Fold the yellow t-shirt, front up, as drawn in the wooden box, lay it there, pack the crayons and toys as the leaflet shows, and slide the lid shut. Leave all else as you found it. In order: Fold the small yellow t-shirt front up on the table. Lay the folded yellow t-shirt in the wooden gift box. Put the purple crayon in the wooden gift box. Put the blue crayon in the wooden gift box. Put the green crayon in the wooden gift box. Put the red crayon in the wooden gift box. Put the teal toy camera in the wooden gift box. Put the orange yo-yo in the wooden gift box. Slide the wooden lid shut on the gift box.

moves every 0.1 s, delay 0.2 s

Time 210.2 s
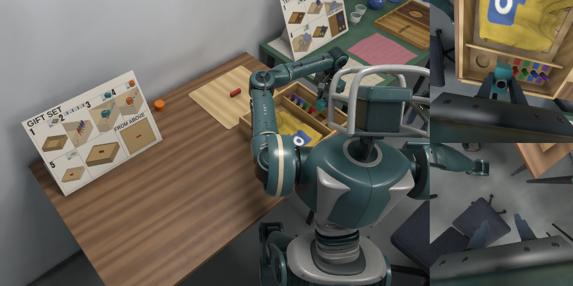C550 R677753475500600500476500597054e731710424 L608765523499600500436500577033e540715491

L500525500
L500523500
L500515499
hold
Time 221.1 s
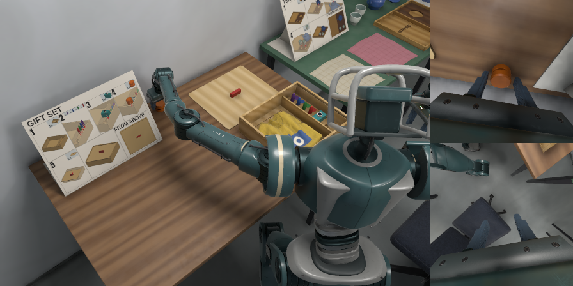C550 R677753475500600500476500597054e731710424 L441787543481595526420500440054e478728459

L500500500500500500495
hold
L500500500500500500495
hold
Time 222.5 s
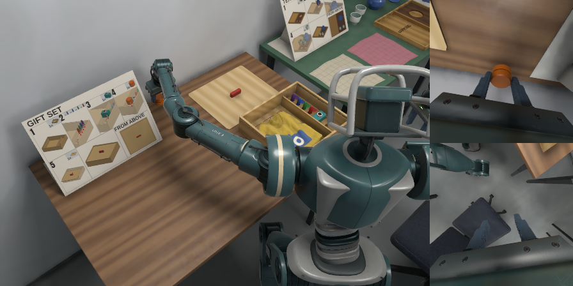C550 R677753475500600500476500597054e731710424 L442776543481595526420500440043e477724459

L526474496
L530478494
L532485494500499500500
L532492494e496494493
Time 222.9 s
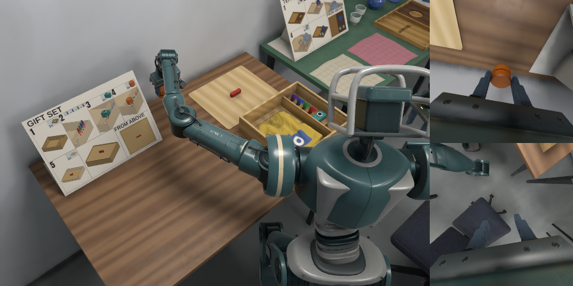C550 R677753475500600500476500597054e731710424 L450764542481595526420500440043e474720454

L533496494
L534498494
L536498494
L539498493
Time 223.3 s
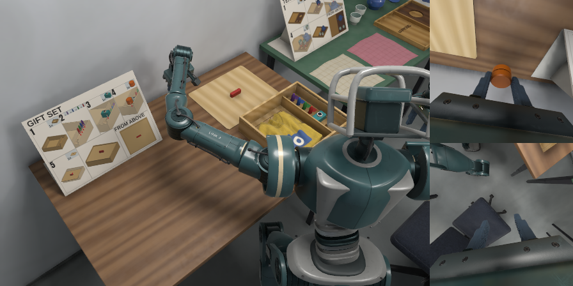C550 R677753475500600500476500597054e731710424 L462761539480595525421500439043e473718451

L541498493
L542498492
L544498492500499499500
L546498492
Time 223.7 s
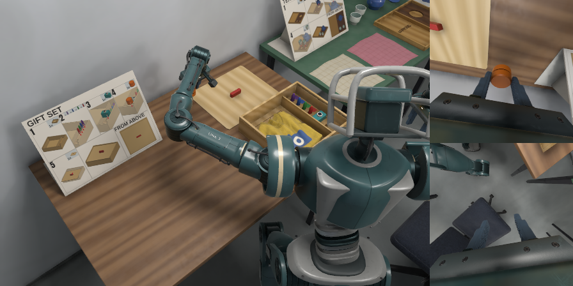C550 R677753475500600500476500597054e731710424 L480760536480595525421500439043e473718451

L547498492e506494510
L548498492
L549498491
L551500491
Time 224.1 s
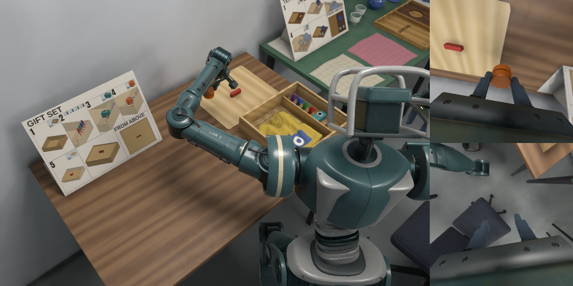C550 R677753475500600500476500597054e731710424 L499759533480595525421500438043e475717455

L552499491
L553499491
L553499490500499499500e521493524
L553499490
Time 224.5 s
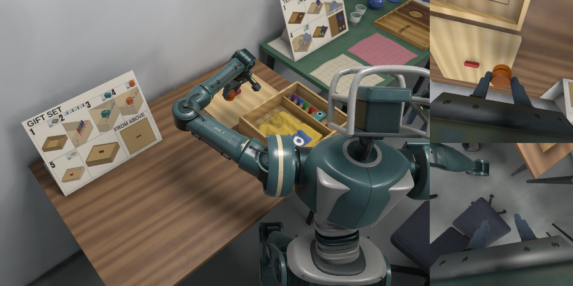C550 R677753475500600500476500597054e731710424 L518758530480595525421500438043e479716460

L552498491
L552499491
L552500491
L552500490
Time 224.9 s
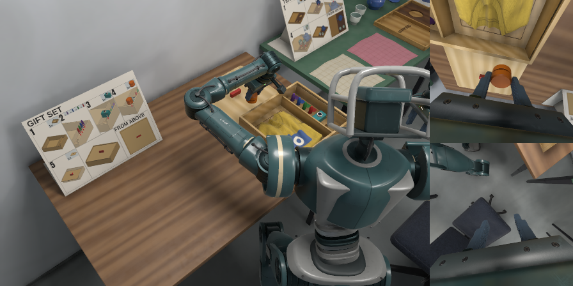C550 R677753475500600500476500597054e731710424 L542758525480595525422500438043e491714473

L551499491e536495523
L548499491499499500500e536493520
L548500492e537494518
L547500492
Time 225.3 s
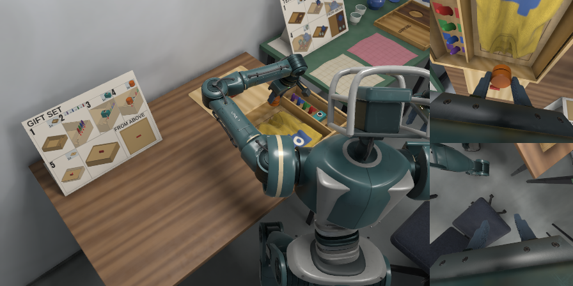C550 R677753475500600500476500597054e731710424 L561758522480595525422500438043e502713481

L545500492
L544500492500500499500
L541500492e535487506
L540500492e537485504
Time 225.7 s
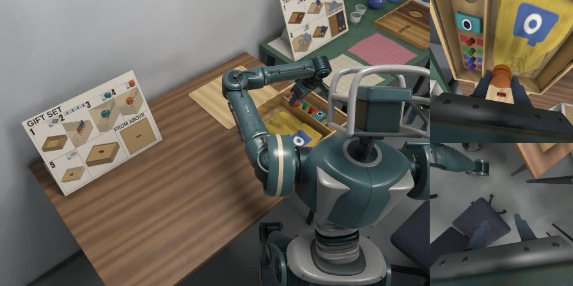C550 R677753475500600500476500597054e731710424 L580757518479595524423499437043e519711488

L538499493e536490503
L537500494e536498503
L534501494e533499501
L534504494
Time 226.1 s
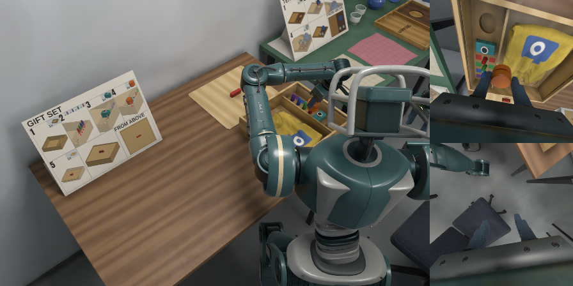C550 R677753475500600500476500597054e731710424 L597758515480595524423500437043e534707490

L533509494
L531515494
L522519496
L512521498
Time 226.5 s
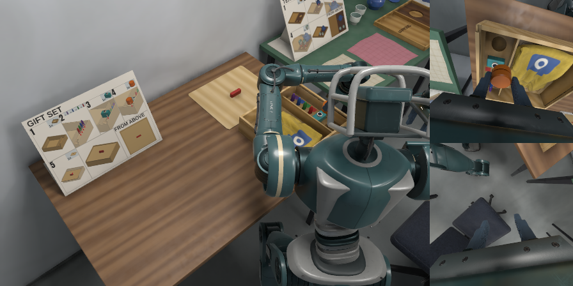C550 R677753475500600500476500597054e731710424 L612759513480595524423500437043e548708490

L504522499
L501523499
L500524500
L500523500
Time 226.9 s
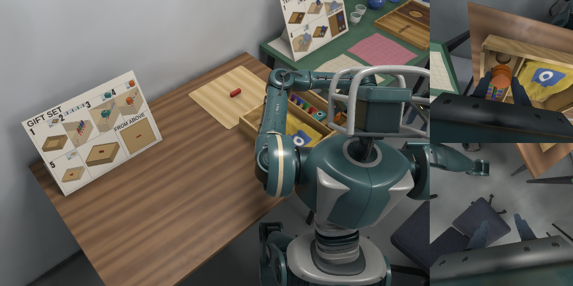C550 R677753475500600500476500597054e731710424 L618769512480595524423500437043e554714490

L500515500
hold
hold
hold
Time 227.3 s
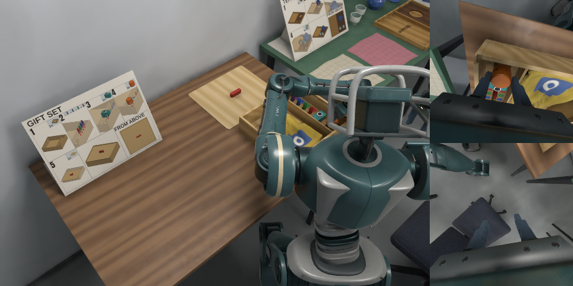C550 R677753475500600500476500597054e731710424 L618777512480595525423500437043e555717490

L500499500500499500500
hold
hold
hold
L500502500
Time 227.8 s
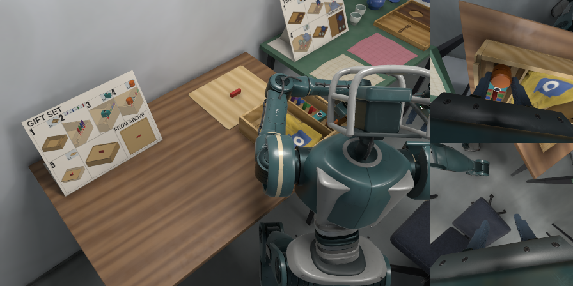C550 R677753475500600500476500597054e731710424 L618777512480595524423500436043e555717490

L500503500e501499500
L499505500e500499500
L499505500
L500506500
L500506500
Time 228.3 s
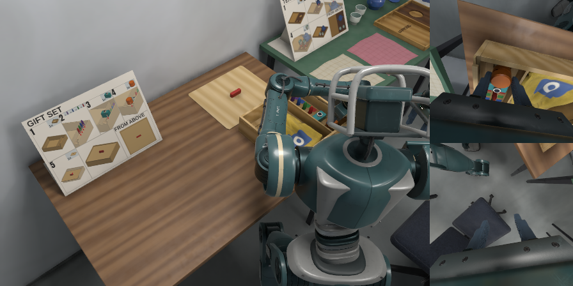C550 R677753475500600500476500597054e731710424 L618778512480595524423500436043e555717490

L500507500
L500507500
L500507500
L500507500
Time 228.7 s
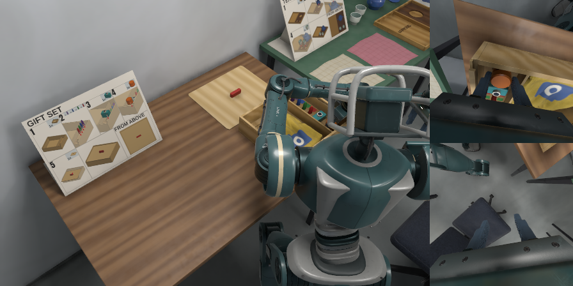C550 R677753475500600500476500597054e731710424 L618781512480595524423500436043e555719491

L500506500
L500505500
L500505500
L500504500
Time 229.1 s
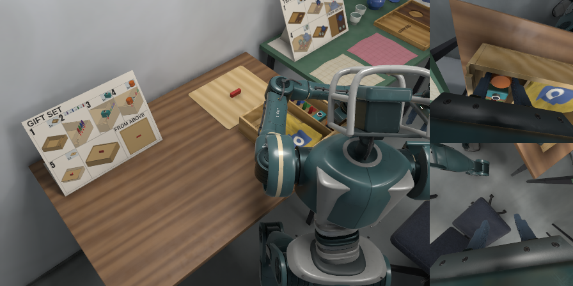C550 R677753475500600500476500597054e731710424 L618783512480595524423500436043e555720491

hold
hold
hold
L500500500500500500510
L500500500500500500505
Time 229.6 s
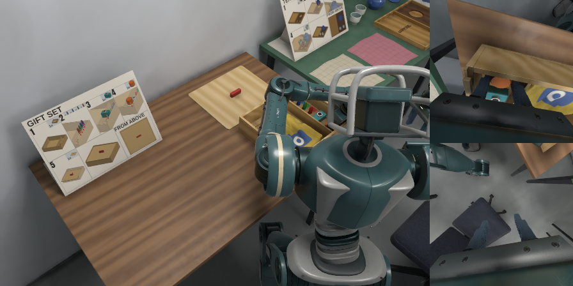C550 R677753475500600500476500597054e731710424 L618785512480595524423500436043e555721491

hold
hold
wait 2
L500489500
L500477500
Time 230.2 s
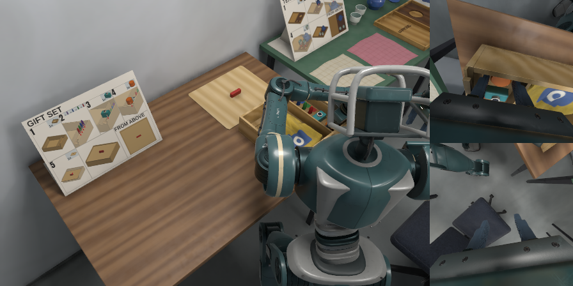C550 R677753475500600500476500597054e731710424 L618785512480595524423500436048e555721491

L500467500
L500465501e498478498
L500466501e499480498
L500472501e499485498
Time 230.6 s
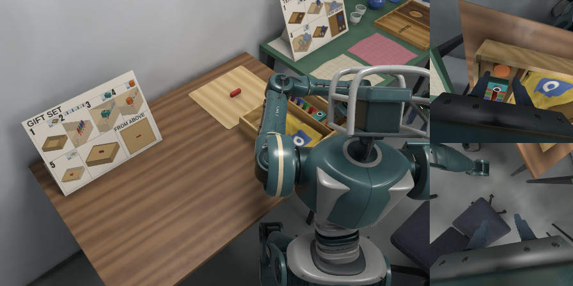C550 R677753475500600500476500597054e731710424 L618775512480595524423500436048e555717490

L499484500
hold
L500499500
hold
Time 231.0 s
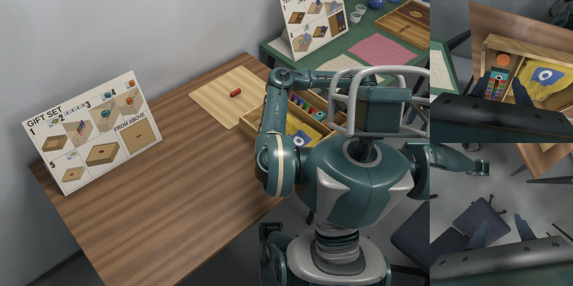C550 R677753475500600500476500597054e731710424 L618765512480595524423500436048e554711490

L499499501
L493494504
L485487507
L480483510
L479484511500501500497
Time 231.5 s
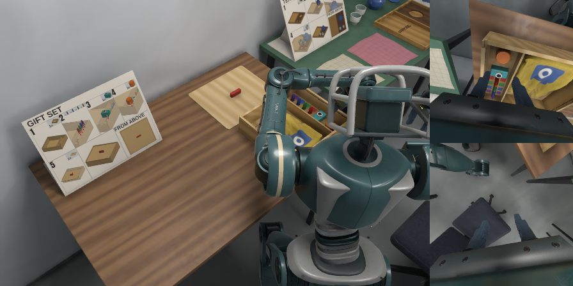C550 R677753475500600500476500597054e731710424 L615762513480595524423500436048e551710490

L478489511499504500500
L478495511499507500500
L477499512499510501500
L477500513498512501500
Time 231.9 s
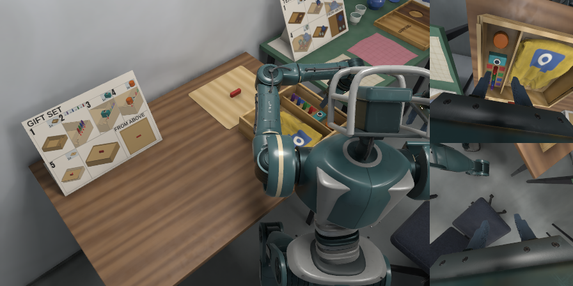C550 R677753475500600500476500597054e731710424 L607758517481595524421500439045e545708490

L476501513498513500500
L475500513498514500500e472499497
L475500513498516500500
L476500514498516501500
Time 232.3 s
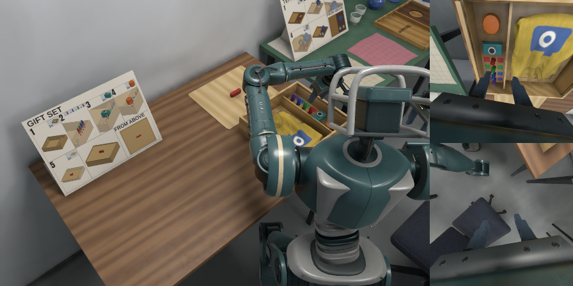C550 R677753475500600500476500597054e731710424 L597758523485596525411498454045e534708490

L475501514497516501500
L475501513497517501500
L474500514497518500500
L474501514498518500497
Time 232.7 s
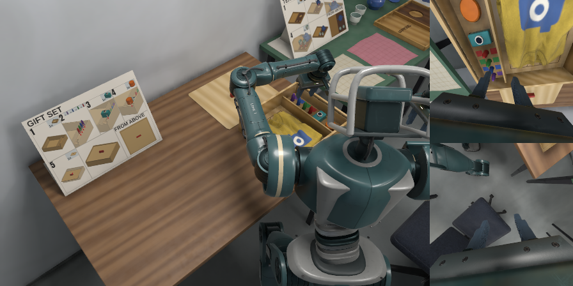C550 R677753475500600500476500597054e731710424 L585758529491597524402496479045e521710488

L474501514498518500497
L474501513497518501500
L474501514497518501500
L474501514497519500500
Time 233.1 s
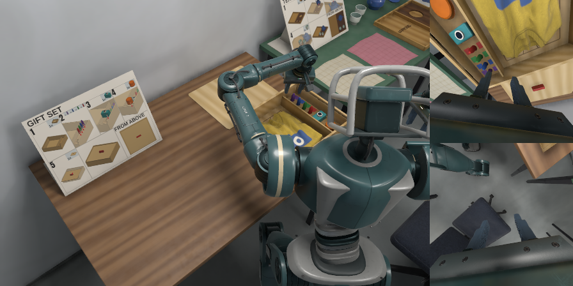C550 R677753475500600500476500597054e731710424 L574758534497598522400496505042e512712485

L474501514497519500500e485501493
L474501514498518501500
L475501514498518501500
L474502515497518501500
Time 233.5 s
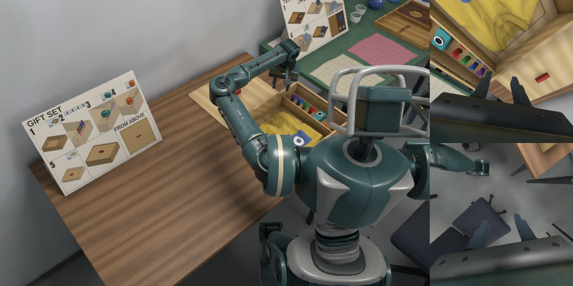C550 R677753475500600500476500597054e731710424 L564759540502598518405496531042e506713483

L474502515497518500500
L474502515497518500500
L474502515498517501500
L475502515498517501500
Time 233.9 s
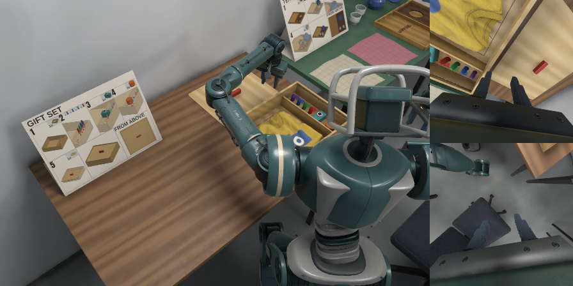C550 R677753475500600500476500597054e731710424 L553759546506599513416498555042e503715482

L476502515498516501500
L476502515498515500500
L476503516498511500500
L476506516499508501500
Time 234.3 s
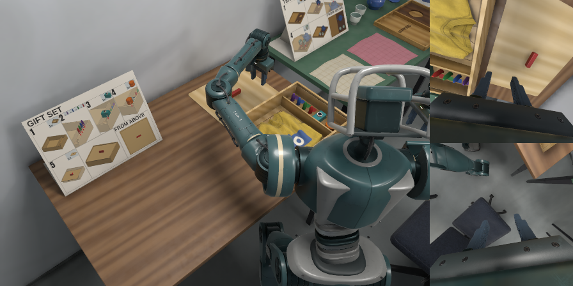C550 R677753475500600500476500597054e731710424 L544760552507599508429499570042e504716482

L478512516500504501500
L478517516
L479521516
L481523515
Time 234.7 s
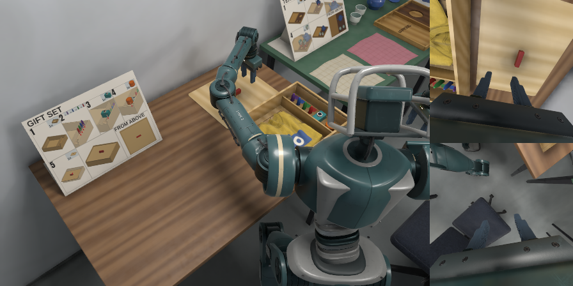C550 R677753475500600500476500597054e731710424 L533764559508599506436500577042e508718484

L483521514
L485518512
L490511508
hold
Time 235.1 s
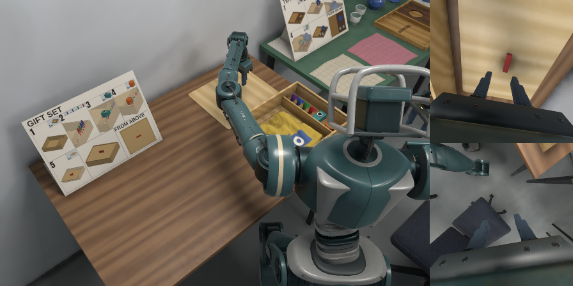C550 R677753475500600500476500597054e731710424 L526772565508599506436500577042e512721486

L500500501500500500500
hold
hold
hold
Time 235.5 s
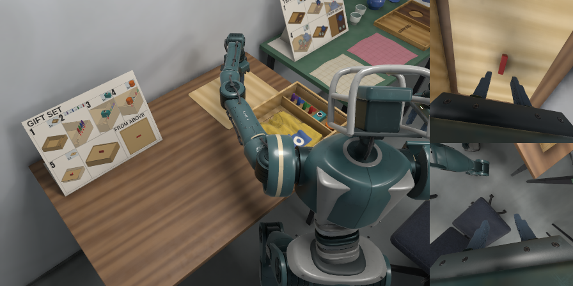C550 R677753475500600500476500597054e731710424 L525774566508599506436500577042e516723488

L500504499500500500497
L499509499
L499515499
L499517500500500500496
L499519500
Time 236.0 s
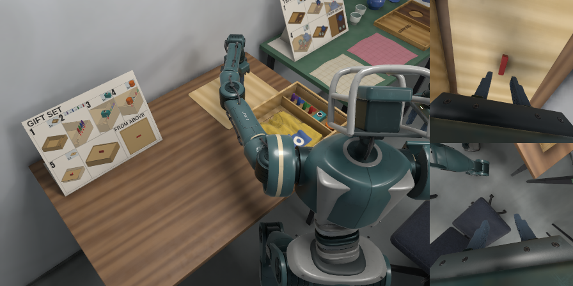C550 R677753475500600500476500597054e731710424 L525776566508599506436500577039e515724487

L499519500
L499519499
L499518499500500500497
L499515499
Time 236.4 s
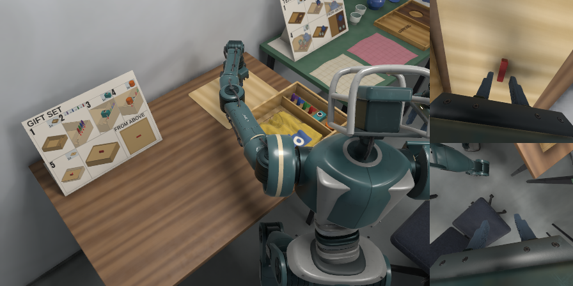C550 R677753475500600500476500597054e731710424 L524783566508600506436500577035e515727487

L499512499
L499507500
hold
hold
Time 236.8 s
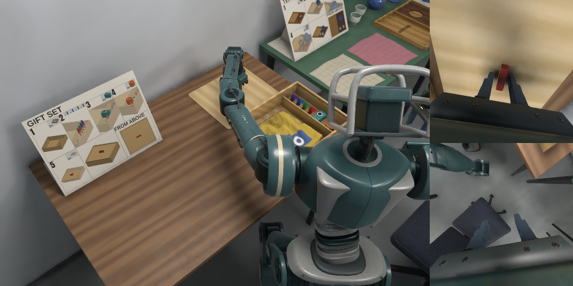C550 R677753475500600500476500597054e731710424 L524790565508600506436500577032e515731487

L500500500500500500468
hold
hold
hold
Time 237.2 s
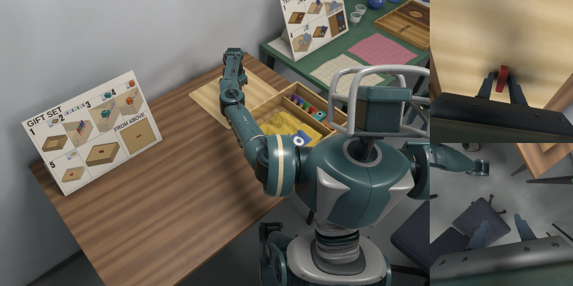C550 R677753475500600500476500597054e731710424 L524790565508600506436500577029e516731487

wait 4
L500499500
L500497500
L500495501
L500492501
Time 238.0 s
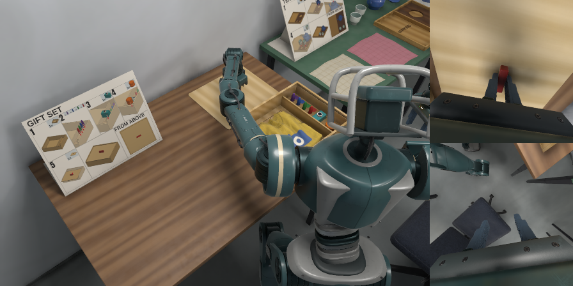C550 R677753475500600500476500597054e731710424 L524790565508600506436500577016e516731487

L500488500e498492501
L500485500e496489499
L500479500
L500475500
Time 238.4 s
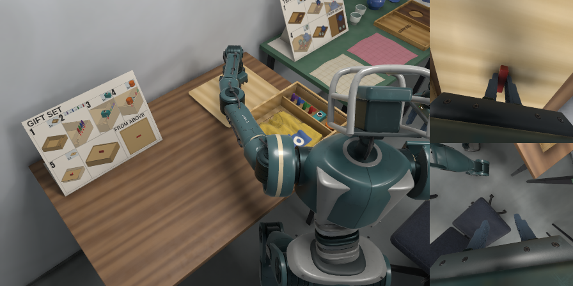C550 R677753475500600500476500597054e731710424 L524787566508600506436500577016e516729487

L500471500
L500469500
L500467500
L501467500
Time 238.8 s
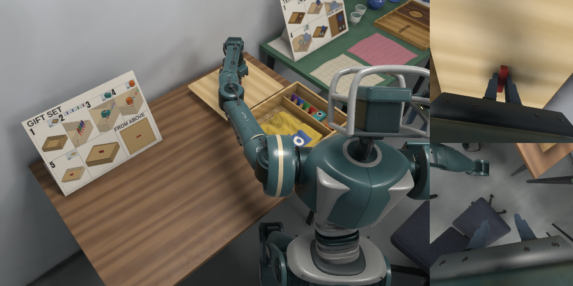C550 R677753475500600500476500597054e731710424 L523777566508599506436500577016e514724487

L501470500
L501475500
L500485500
hold
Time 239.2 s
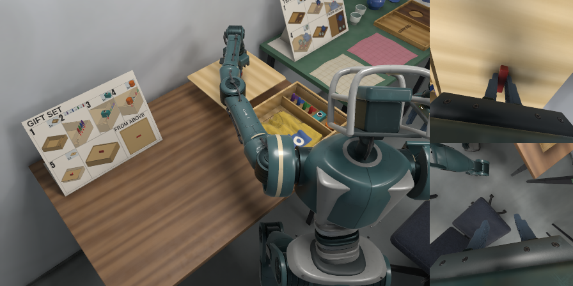C550 R677753475500600500476500597054e731710424 L524764565508599506436500577016e516718487

hold
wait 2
B497498501
B488494503
B474487507
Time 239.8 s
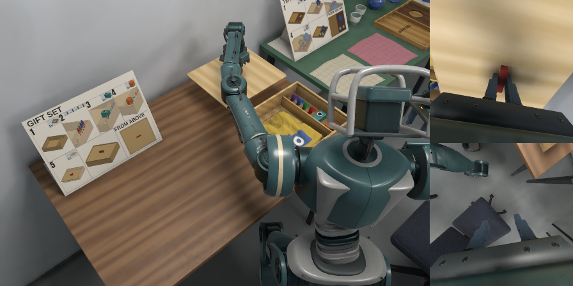C550 R677753475500600500476500597054e731710424 L524762565508599506436500577016e516716488

B461480510
B452475512
B447472514
B446471515
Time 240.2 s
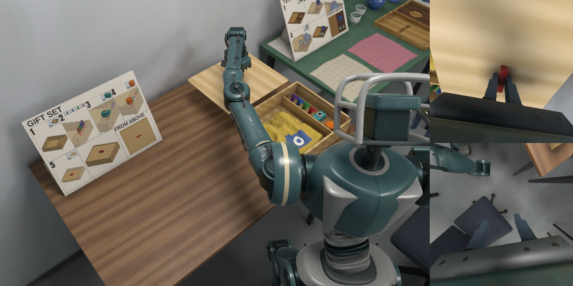C550 R681753465500600500474500596054e737710413 L526762552508599506435501576016e521717471

B448473514
L500499500 B455477512
B466482509
B479489506
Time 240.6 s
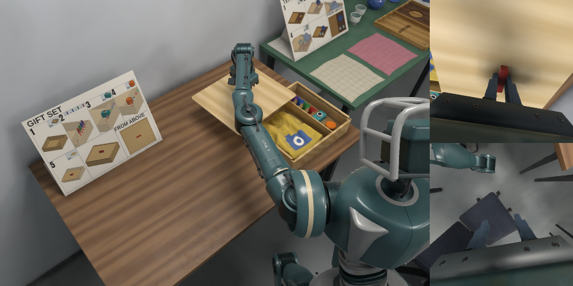C550 R689753448500600500470500595054e745710400 L530762529508599507432500573016e527717451

B491496502
hold
hold
hold
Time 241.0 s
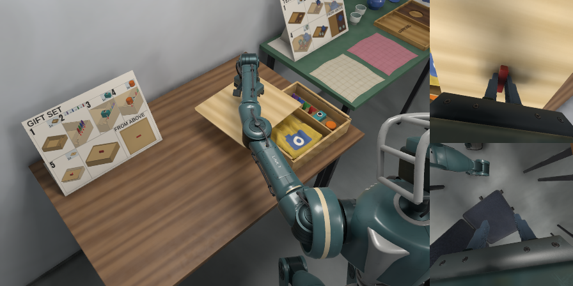C550 R693753439500600500468500595054e750710392 L533761517507599507431500572016e532716439

hold
hold
R500500501 L501499500
R499500506 L509499497
R498500512 L517499494
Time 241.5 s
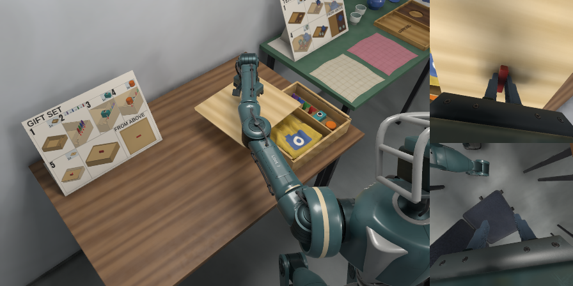C550 R693753440500600500468500595054e750710393 L533762518508599507431500572016e531716440

R497500517 L523499491500501500500
R497500519 L526499490
R497500521 L529499489
R496501523 L531499488500501499500
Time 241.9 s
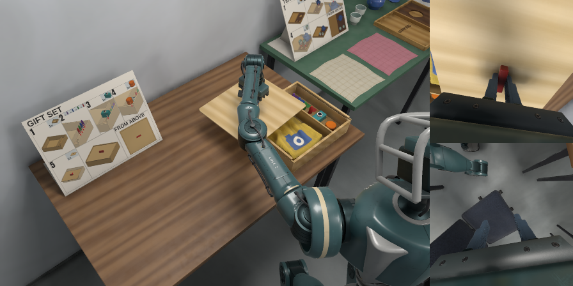C550 R692753444500600500469500595054e749708396 L539762516507600507431500572016e528717438

R495501525 L533499486
R494501526 L536499485500502500500e497498498
R493501527 L537499484
R492501528 L538499482
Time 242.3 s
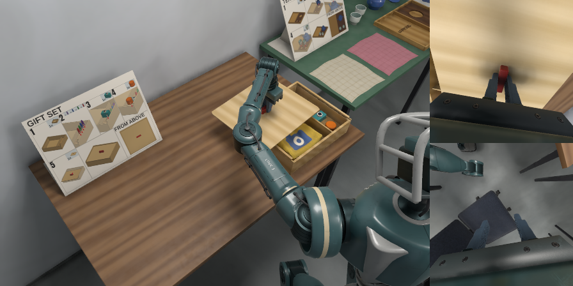C550 R690753454500600500468500595054e745704403 L551762511508599507432500573016e524718436

R490501529e483487521 L539500480500501499500
R489501529 L540499480500502499500
R488502529 L540499478e506497503
R486503529 L540499477500502500500
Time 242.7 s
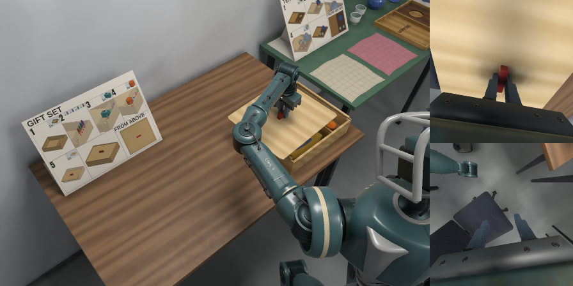C550 R687754465500600500468500595054e739699412 L567762504507599507433500574016e524718436

R484503529 L539499475
R482502528 L538498474500502500500
R481503527 L536499473
R480505526 L535500472499502499500
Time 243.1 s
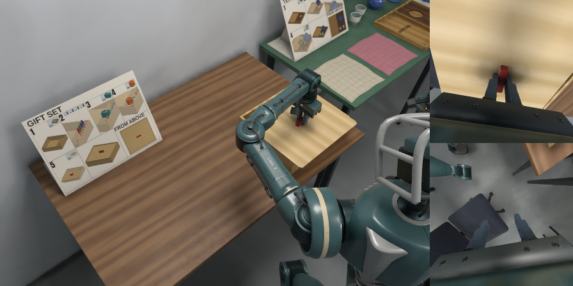C550 R681755477500600500468500595054e731696421 L584762494507599507434499576016e527717438

R480507526 L533500472
R480509525e475500520 L533501471
R481511524 L531501472
R481512523 L530502472
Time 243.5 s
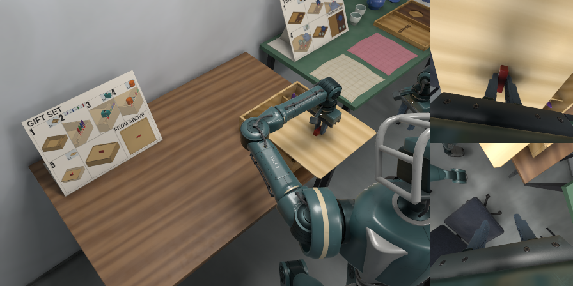C550 R673757489500600500468500595054e721697431 L598762483508599506436500577016e531718440

R481513523 L528503473
R482513522 L526503474e515498505
R483513520 L524503475e513497504
R484512518 L522503477e514498504
